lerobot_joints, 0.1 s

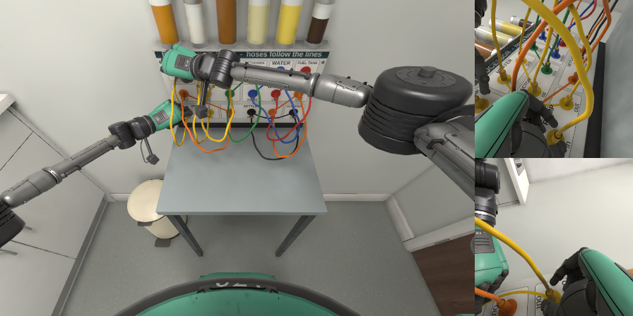R joints 83 7 -94 64 46 -8 -2, 647 180 250, 71 27 -65, 4 91 42, 12, tips 15 28 124, 15 66 125, 6 44 72, -10 40 66, -21 39 59. L joints 44 42 -59 65 -11 27 33, 645 185 90, 73 -26 -63, -21 80 -57, 12, tips 15 -28 124, 15 -66 125, 7 -43 76, -10 -40 64, -21 -39 58. Torso joints 311. Base. Head 0 50. Camera 103 0 578, 59 0 -80, 0 -100 0
{"right_j1.pos": 83.4, "right_j2.pos": 7.2, "right_j3.pos": -94.1, "right_j4.pos": 63.7, "right_j5.pos": 45.6, "right_j6.pos": -8.2, "right_j7.pos": -2.2, "right_grip.pos": 13, "right_thumb_x.pos": 14.9, "right_thumb_y.pos": 27.8, "right_thumb_z.pos": 124.3, "right_index_x.pos": 14.9, "right_index_y.pos": 66.4, "right_index_z.pos": 125.4, "right_middle_x.pos": 6.5, "right_middle_y.pos": 43.7, "right_middle_z.pos": 71.7, "right_ring_x.pos": -9.9, "right_ring_y.pos": 39.9, "right_ring_z.pos": 65.8, "right_little_x.pos": -21.4, "right_little_y.pos": 39.4, "right_little_z.pos": 58.8, "left_j1.pos": 44.4, "left_j2.pos": 41.9, "left_j3.pos": -59.4, "left_j4.pos": 64.7, "left_j5.pos": -11.5, "left_j6.pos": 26.8, "left_j7.pos": 33.0, "left_grip.pos": 12, "left_thumb_x.pos": 14.9, "left_thumb_y.pos": -28.2, "left_thumb_z.pos": 123.9, "left_index_x.pos": 14.8, "left_index_y.pos": -66.2, "left_index_z.pos": 125.0, "left_middle_x.pos": 6.5, "left_middle_y.pos": -43.4, "left_middle_z.pos": 75.7, "left_ring_x.pos": -10.1, "left_ring_y.pos": -40.5, "left_ring_z.pos": 64.3, "left_little_x.pos": -21.5, "left_little_y.pos": -39.4, "left_little_z.pos": 57.6, "t1.pos": 311.0, "forward.pos": 0.0, "left.pos": 0.0, "turn_left.pos": 0.0, "pan.pos": 0.1, "tilt.pos": 50.0}

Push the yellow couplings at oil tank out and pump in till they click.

{"right_j1.pos": 81.0, "right_j2.pos": 13.4, "right_j3.pos": -88.5, "right_j4.pos": 74.2, "right_j5.pos": 40.6, "right_j6.pos": -14.0, "right_j7.pos": -1.4, "right_grip.pos": 11, "right_thumb_x.pos": 15.0, "right_thumb_y.pos": 28.6, "right_thumb_z.pos": 124.1, "right_index_x.pos": 15.1, "right_index_y.pos": 64.9, "right_index_z.pos": 125.4, "right_middle_x.pos": 6.5, "right_middle_y.pos": 43.7, "right_middle_z.pos": 72.9, "right_ring_x.pos": -10.0, "right_ring_y.pos": 39.9, "right_ring_z.pos": 65.5, "right_little_x.pos": -21.2, "right_little_y.pos": 39.4, "right_little_z.pos": 59.3, "left_j1.pos": 42.4, "left_j2.pos": 46.9, "left_j3.pos": -58.7, "left_j4.pos": 71.9, "left_j5.pos": -10.7, "left_j6.pos": 24.5, "left_j7.pos": 33.7, "left_grip.pos": 11, "left_thumb_x.pos": 15.2, "left_thumb_y.pos": -28.8, "left_thumb_z.pos": 124.1, "left_index_x.pos": 14.8, "left_index_y.pos": -65.0, "left_index_z.pos": 125.0, "left_middle_x.pos": 5.5, "left_middle_y.pos": -43.4, "left_middle_z.pos": 76.9, "left_ring_x.pos": -10.1, "left_ring_y.pos": -40.5, "left_ring_z.pos": 65.5, "left_little_x.pos": -21.5, "left_little_y.pos": -39.3, "left_little_z.pos": 59.0, "t1.pos": 311.0, "forward.pos": -0.2, "left.pos": 0.0, "turn_left.pos": 0.0, "pan.pos": 0.1, "tilt.pos": 50.0}
